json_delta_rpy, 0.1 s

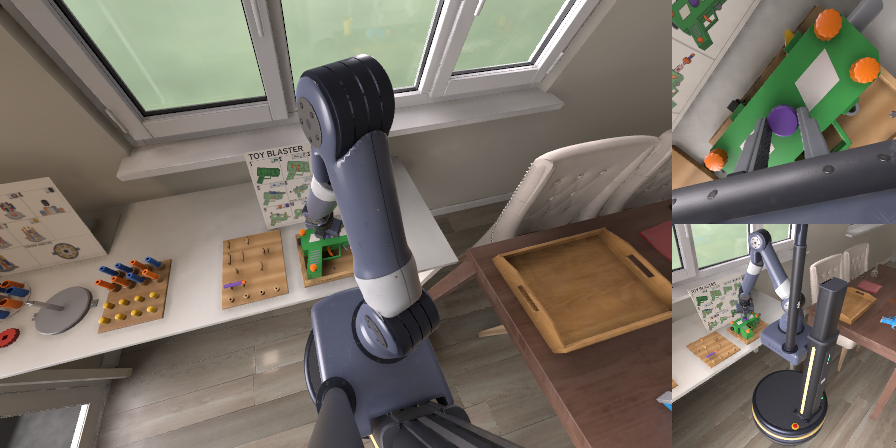R 400 78 824, 20 -12 -97, -53 -85 0, 31. Base. Head -13 58. Camera 8 138 1519, 52 -12 -85, -23 -97 0

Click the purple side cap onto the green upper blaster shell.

{"arm": {"position": {"x": 0.4, "y": -0.6, "z": -2.6}, "grip": 0.20}}
